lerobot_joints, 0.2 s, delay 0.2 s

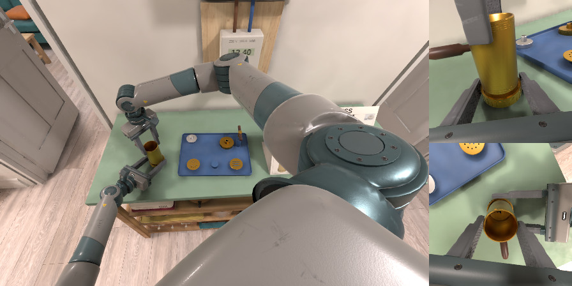R joints 73 33 -92 86 -104 78 -133, 650 -192 960, 0 0 -100, -14 99 0, 62. L joints 30 1 -49 56 -79 30 -86, 651 -197 857, 33 -89 -31, -94 -34 0, 71. Torso joints 892. Base. Head -44 52. Camera 112 -54 1610, 44 -43 -79, -69 -72 0
{"right_j1.pos": 73.4, "right_j2.pos": 32.6, "right_j3.pos": -92.1, "right_j4.pos": 86.4, "right_j5.pos": -103.7, "right_j6.pos": 78.1, "right_j7.pos": -132.7, "right_grip.pos": 48, "left_j1.pos": 30.3, "left_j2.pos": 1.5, "left_j3.pos": -49.4, "left_j4.pos": 55.5, "left_j5.pos": -78.8, "left_j6.pos": 30.1, "left_j7.pos": -85.9, "left_grip.pos": 55, "t1.pos": 892.2, "forward.pos": 0.0, "left.pos": 0.0, "turn_left.pos": 0.0, "pan.pos": -43.9, "tilt.pos": 51.9}

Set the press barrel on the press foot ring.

{"right_j1.pos": 72.8, "right_j2.pos": 32.6, "right_j3.pos": -92.3, "right_j4.pos": 86.1, "right_j5.pos": -104.2, "right_j6.pos": 77.4, "right_j7.pos": -132.8, "right_grip.pos": 40, "left_j1.pos": 30.3, "left_j2.pos": 1.5, "left_j3.pos": -49.4, "left_j4.pos": 55.6, "left_j5.pos": -78.8, "left_j6.pos": 30.1, "left_j7.pos": -85.8, "left_grip.pos": 47, "t1.pos": 892.4, "forward.pos": 0.1, "left.pos": 0.0, "turn_left.pos": 0.0, "pan.pos": -43.9, "tilt.pos": 51.9}
